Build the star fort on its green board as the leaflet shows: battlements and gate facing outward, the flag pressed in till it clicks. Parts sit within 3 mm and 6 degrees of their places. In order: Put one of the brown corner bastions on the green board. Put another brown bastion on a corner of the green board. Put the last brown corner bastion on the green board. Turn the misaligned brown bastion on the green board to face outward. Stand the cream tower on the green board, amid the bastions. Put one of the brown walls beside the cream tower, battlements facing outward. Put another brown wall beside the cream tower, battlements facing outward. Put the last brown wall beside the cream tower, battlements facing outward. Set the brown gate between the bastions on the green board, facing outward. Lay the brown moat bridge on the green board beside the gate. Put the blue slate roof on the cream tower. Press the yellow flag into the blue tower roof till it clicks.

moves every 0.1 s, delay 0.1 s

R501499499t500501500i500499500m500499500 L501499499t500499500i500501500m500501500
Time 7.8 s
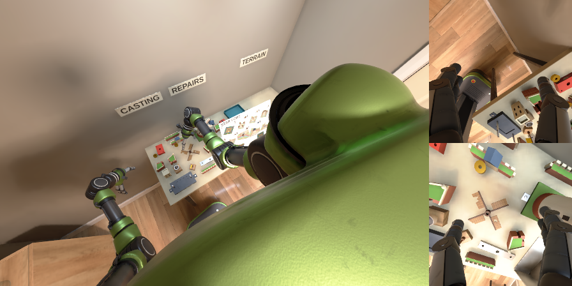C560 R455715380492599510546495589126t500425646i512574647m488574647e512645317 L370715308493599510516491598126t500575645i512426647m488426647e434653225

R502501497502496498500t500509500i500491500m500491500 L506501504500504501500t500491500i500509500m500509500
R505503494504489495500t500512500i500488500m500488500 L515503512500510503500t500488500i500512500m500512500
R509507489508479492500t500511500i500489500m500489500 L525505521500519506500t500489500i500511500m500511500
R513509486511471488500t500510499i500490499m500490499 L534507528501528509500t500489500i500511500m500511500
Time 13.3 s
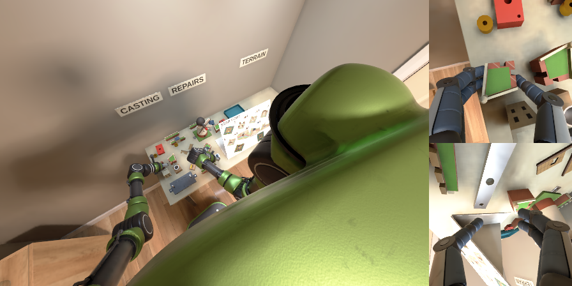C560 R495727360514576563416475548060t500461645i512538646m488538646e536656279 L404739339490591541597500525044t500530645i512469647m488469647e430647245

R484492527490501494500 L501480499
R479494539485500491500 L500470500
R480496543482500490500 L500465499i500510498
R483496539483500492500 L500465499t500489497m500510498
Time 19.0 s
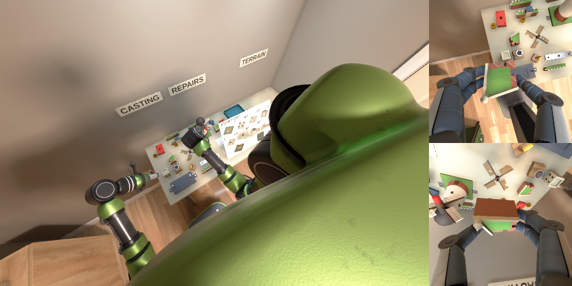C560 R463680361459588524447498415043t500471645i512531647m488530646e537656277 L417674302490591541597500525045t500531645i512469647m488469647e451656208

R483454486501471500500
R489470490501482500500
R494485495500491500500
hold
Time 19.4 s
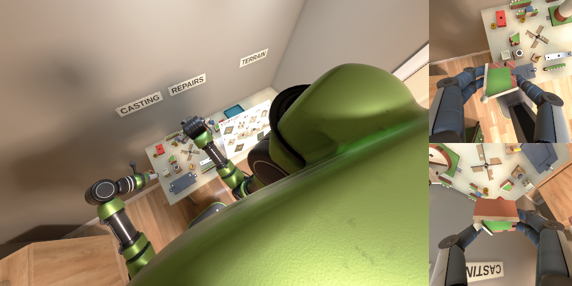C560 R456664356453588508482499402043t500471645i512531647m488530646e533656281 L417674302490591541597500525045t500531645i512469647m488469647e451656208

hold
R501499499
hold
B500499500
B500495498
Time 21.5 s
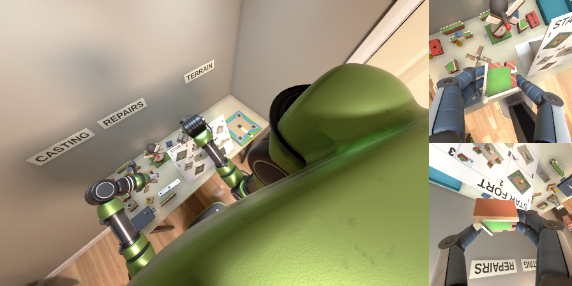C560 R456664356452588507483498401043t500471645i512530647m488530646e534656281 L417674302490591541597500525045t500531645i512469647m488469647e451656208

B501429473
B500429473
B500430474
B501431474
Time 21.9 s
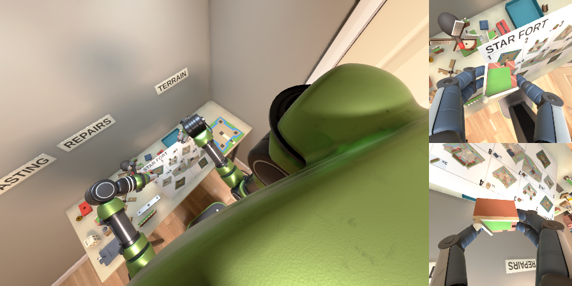C560 R456664356452588506483498401043t500471645i512530647m488530646e537656283 L417674301490591541597500525045t500531645i512469647m488469647e454656210

B501433474
B500435475
B500438476
B501441478
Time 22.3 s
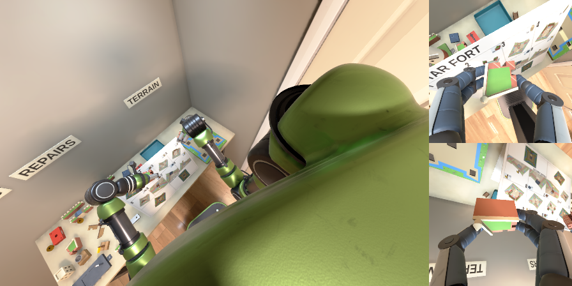C561 R456664356452588506483498401043t500471645i512530647m488530646e533656281 L417674301490591541597500525045t500531645i512469647m488469647e450656207

B501444479
B501448481
B501453482
B501458484
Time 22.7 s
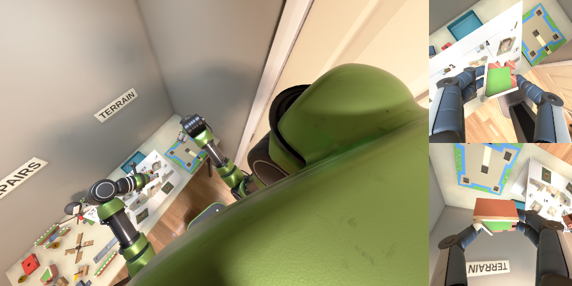C561 R456664356452588506483498401043t500471645i512530647m488530646e535656282 L417674301489591541597500525045t500531645i512469647m488469647e452656209

B500462485
B500467488
B501473490
B501479492
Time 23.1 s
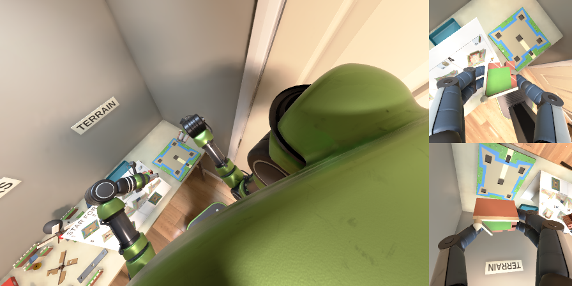C561 R456664356452588506483498401043t500471645i512530647m488530646e533656281 L417674301489591541597500525045t500531645i512469647m488469647e450656207

B501485494
B500491497
hold
hold
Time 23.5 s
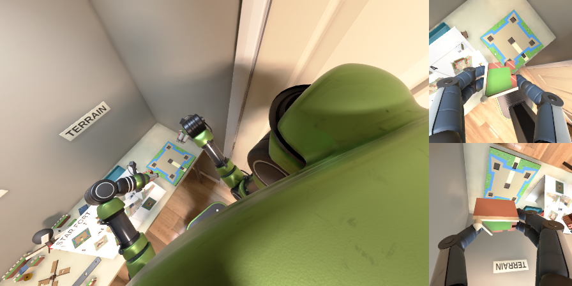C561 R455664356452588506483498401043t500471645i512530647m488530646e532656281 L417674301489591541597500525045t500531645i512469647m488469647e450656207

hold
hold
hold
hold
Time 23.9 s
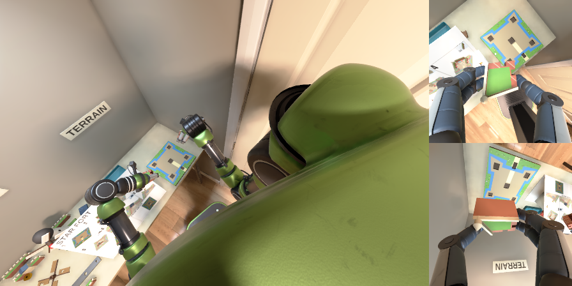C560 R456663357452588507483498401043t500471645i512530647m488530646e533656282 L417674302490591541597500525045t500531645i512469647m488469647e451656208

L504511504500498500500
L506523508500494500500
L509540514500490500500
L511552519500485500500
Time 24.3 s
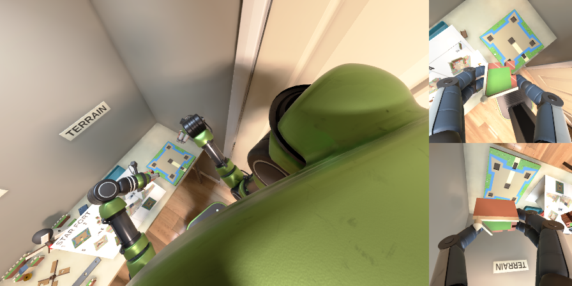C560 R456664356452588507483498401043t500471645i512530647m488530646e533656281 L418678303488591540596500529045t500531645i512469647m488469647e451656206

L513560522500482500500
L514563524501479501500
L514563524501478501500
L514564524501477501500
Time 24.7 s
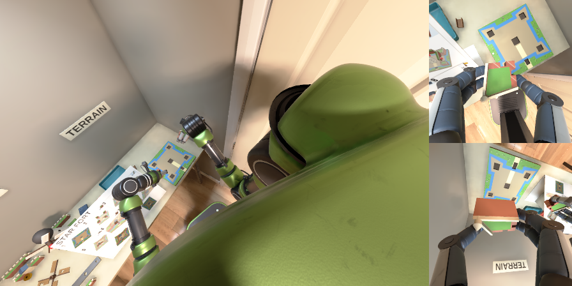C560 R456663356452588507483498401043t500471645i512530647m488530646e533656282 L421695310481591537589500545045t500531645i512469647m488469647e452655204

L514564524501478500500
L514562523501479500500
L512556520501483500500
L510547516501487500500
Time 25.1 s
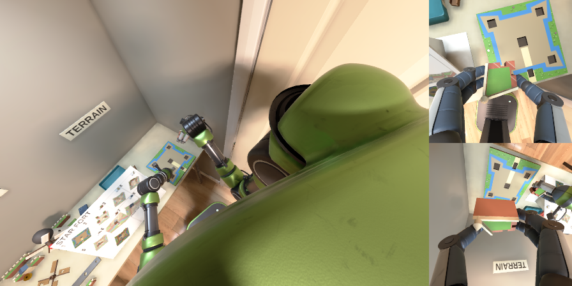C560 R456663356452588507483498401043t500471645i512530647m488530646e533656282 L426719319471591531573501568045t500531645i512469647m488469647e449656208

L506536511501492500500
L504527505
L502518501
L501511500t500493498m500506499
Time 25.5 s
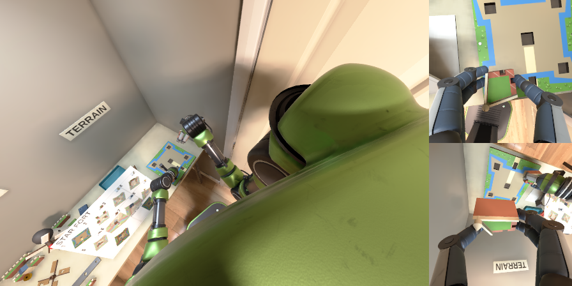C560 R456664356452588507483498401043t500471645i512530647m488530646e533656281 L428730323468591528567500574036t500526644i512474645m488473646e448656212

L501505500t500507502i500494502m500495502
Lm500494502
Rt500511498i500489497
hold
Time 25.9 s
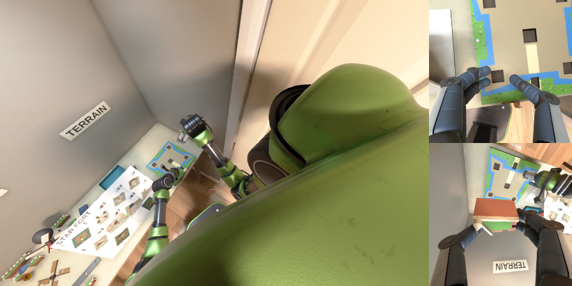C560 R456664356452588507483498401043t500471645i512530647m488530646e533656281 L428733323468590528567500574038t500528645i512473647m488473647e448656213

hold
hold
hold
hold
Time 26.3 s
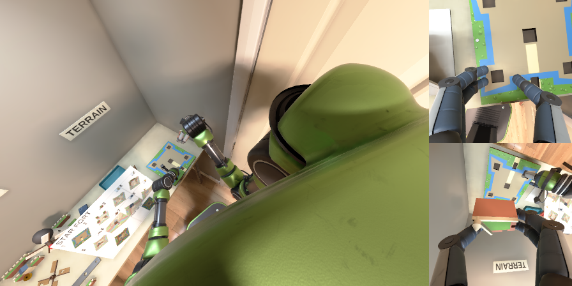C560 R456664356452588507483498401043t500470645i512530646m488530646e533656281 L428733323468590528567500574041t500530646i512471647m488472647e448656213

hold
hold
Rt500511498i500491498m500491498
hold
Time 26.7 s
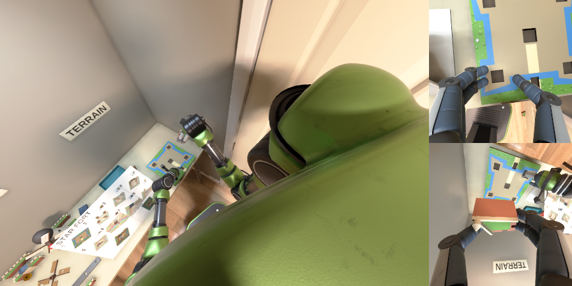C560 R456664356452588507483498401043t500470645i512530646m488530646e533656281 L428733323468590528567500574041t500530646i512471647m488472647e448656213

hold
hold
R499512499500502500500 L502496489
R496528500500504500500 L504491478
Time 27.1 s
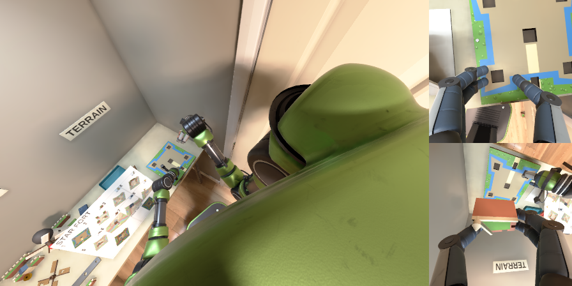C560 R456664356452588507483498401043t500470645i512530646m488530646e533656281 L428733323468590528567500574041t500530646i512471647m488472647e448656212

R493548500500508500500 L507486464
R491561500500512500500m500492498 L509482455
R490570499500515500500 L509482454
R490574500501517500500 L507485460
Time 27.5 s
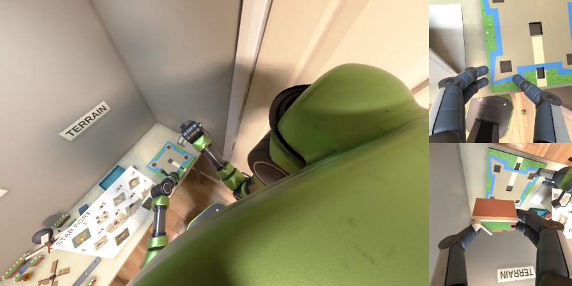C560 R453680357453588511474498404043t500470645i512530646m488530646e536656278 L430729312468590529567500574041t500530646i512471647m488472647e451655198

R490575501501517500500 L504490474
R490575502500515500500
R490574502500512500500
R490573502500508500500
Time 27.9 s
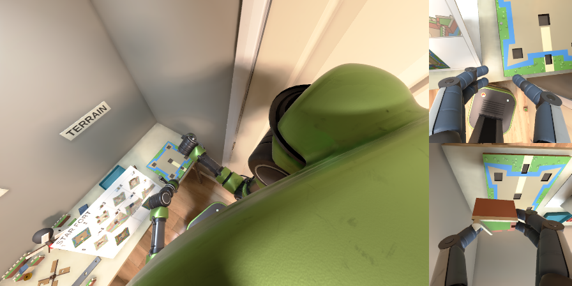C560 R450701358456588519458498409043t500470645i512530646m488530646e536656279 L431726304468590529567500574041t500530646i512471647m488472647e452654193

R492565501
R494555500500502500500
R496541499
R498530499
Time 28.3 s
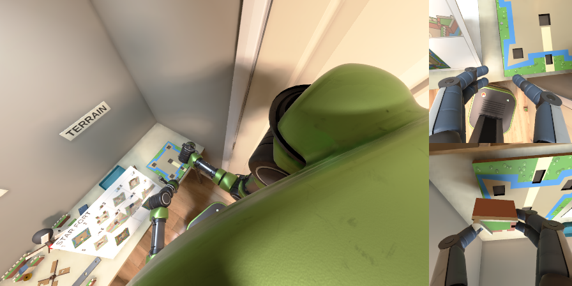C560 R447726359457588522452498413043t500470645i512530646m488530646e530656283 L431726304468590528567500574041t500530646i512471647m488472647e452654192

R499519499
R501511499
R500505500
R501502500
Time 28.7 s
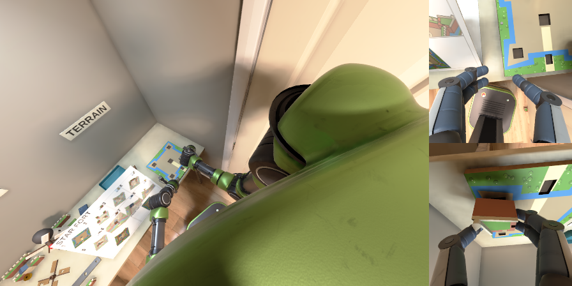C560 R446733359457588522451498413043t500470645i512530646m488530646e529655284 L431726304468590528567500574041t500530646i512471647m488472647e452654192

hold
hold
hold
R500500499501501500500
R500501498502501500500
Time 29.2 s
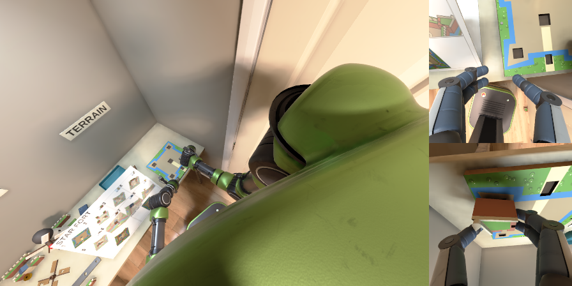C560 R447733359458588522451498413043t500470645i512530646m488530646e528655284 L431726304468590528567500574041t500530646i512471647m488472647e452654192

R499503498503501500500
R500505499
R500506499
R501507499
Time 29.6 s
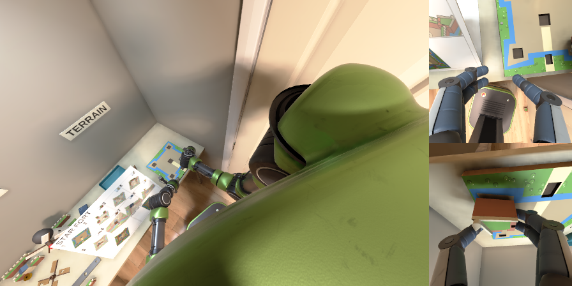C560 R446735359458587524450500413043t500470645i512530646m488530646e528655284 L431726304468590528567500574041t500530646i512471647m488472647e452654192

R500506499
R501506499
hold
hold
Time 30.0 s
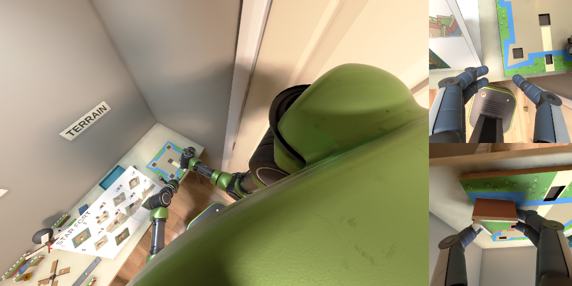C560 R446737359458587525450500413043t500470645i512530646m488530646e527655285 L431726304468590528567500574041t500530646i512471647m488472647e452654192

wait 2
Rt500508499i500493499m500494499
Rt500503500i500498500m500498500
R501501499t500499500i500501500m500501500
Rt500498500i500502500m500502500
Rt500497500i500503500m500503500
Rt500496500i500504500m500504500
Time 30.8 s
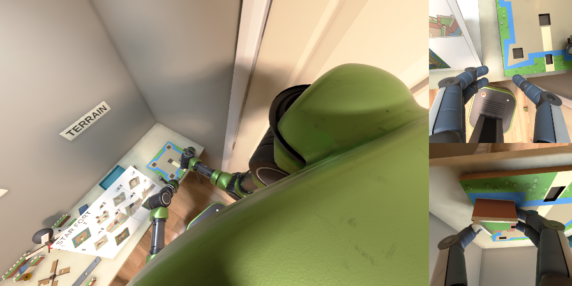C560 R446737359458587525450500413046t500468646i512531646m488531646e527655285 L431726304468590528567500574041t500530646i512471647m488472647e452654192

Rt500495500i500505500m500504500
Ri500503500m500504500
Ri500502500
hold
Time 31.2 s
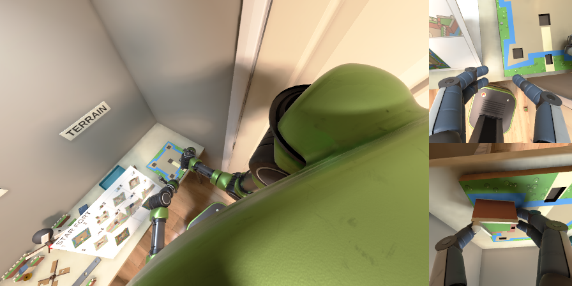C560 R446737359458587524450500413055t500463646i512535646m488535646e527655285 L431726304468590528567500574041t500530646i512471647m488472647e452654192

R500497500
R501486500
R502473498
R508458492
